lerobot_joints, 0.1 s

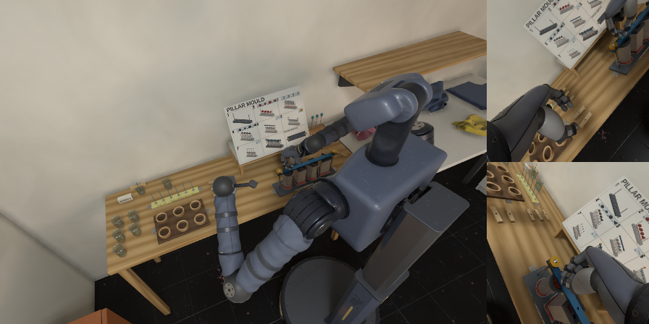R joints 65 36 -92 124 28 -76 75, 445 -49 163, 1 0 -100, 95 31 1, 0, tips 16 41 124, 21 53 124, 3 50 121, -10 40 66, -22 39 60. L joints 4 42 3 130 54 -86 -1, 427 268 218, 0 0 -100, -87 50 0, 31, tips 16 -24 124, 24 -70 125, 7 -70 125, -10 -40 66, -22 -39 59. Torso joints 793. Base. Camera -176 536 1097, 60 -34 -72, -56 -83 -8
{"right_j1.pos": 65.4, "right_j2.pos": 36.5, "right_j3.pos": -91.6, "right_j4.pos": 123.6, "right_j5.pos": 28.4, "right_j6.pos": -75.9, "right_j7.pos": 75.1, "right_grip.pos": 0, "right_thumb_x.pos": 15.5, "right_thumb_y.pos": 40.5, "right_thumb_z.pos": 124.3, "right_index_x.pos": 21.1, "right_index_y.pos": 52.8, "right_index_z.pos": 124.4, "right_middle_x.pos": 3.5, "right_middle_y.pos": 49.8, "right_middle_z.pos": 121.1, "right_ring_x.pos": -9.7, "right_ring_y.pos": 40.4, "right_ring_z.pos": 65.8, "right_little_x.pos": -21.7, "right_little_y.pos": 38.7, "right_little_z.pos": 59.6, "left_j1.pos": 3.8, "left_j2.pos": 42.3, "left_j3.pos": 2.7, "left_j4.pos": 129.8, "left_j5.pos": 53.6, "left_j6.pos": -86.1, "left_j7.pos": -1.0, "left_grip.pos": 32, "left_thumb_x.pos": 15.8, "left_thumb_y.pos": -23.9, "left_thumb_z.pos": 123.8, "left_index_x.pos": 23.6, "left_index_y.pos": -69.6, "left_index_z.pos": 125.2, "left_middle_x.pos": 6.5, "left_middle_y.pos": -70.1, "left_middle_z.pos": 124.8, "left_ring_x.pos": -10.1, "left_ring_y.pos": -40.0, "left_ring_z.pos": 65.8, "left_little_x.pos": -21.7, "left_little_y.pos": -39.2, "left_little_z.pos": 59.2, "t1.pos": 792.9, "forward.pos": 0.0, "left.pos": 0.0, "turn_left.pos": 0.0}

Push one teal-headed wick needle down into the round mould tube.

{"right_j1.pos": 64.5, "right_j2.pos": 36.4, "right_j3.pos": -92.3, "right_j4.pos": 122.2, "right_j5.pos": 28.0, "right_j6.pos": -74.6, "right_j7.pos": 74.9, "right_grip.pos": 0, "right_thumb_x.pos": 16.1, "right_thumb_y.pos": 46.3, "right_thumb_z.pos": 122.8, "right_index_x.pos": 20.8, "right_index_y.pos": 52.2, "right_index_z.pos": 124.7, "right_middle_x.pos": 3.6, "right_middle_y.pos": 61.6, "right_middle_z.pos": 127.1, "right_ring_x.pos": -9.7, "right_ring_y.pos": 40.5, "right_ring_z.pos": 65.8, "right_little_x.pos": -21.5, "right_little_y.pos": 38.7, "right_little_z.pos": 59.6, "left_j1.pos": 4.6, "left_j2.pos": 42.2, "left_j3.pos": 2.2, "left_j4.pos": 129.2, "left_j5.pos": 53.7, "left_j6.pos": -86.3, "left_j7.pos": -1.0, "left_grip.pos": 32, "left_thumb_x.pos": 15.7, "left_thumb_y.pos": -24.0, "left_thumb_z.pos": 123.8, "left_index_x.pos": 23.6, "left_index_y.pos": -69.5, "left_index_z.pos": 125.1, "left_middle_x.pos": 6.5, "left_middle_y.pos": -70.1, "left_middle_z.pos": 124.7, "left_ring_x.pos": -10.1, "left_ring_y.pos": -40.2, "left_ring_z.pos": 65.2, "left_little_x.pos": -21.5, "left_little_y.pos": -39.2, "left_little_z.pos": 59.3, "t1.pos": 791.7, "forward.pos": 0.0, "left.pos": 0.0, "turn_left.pos": 0.0}
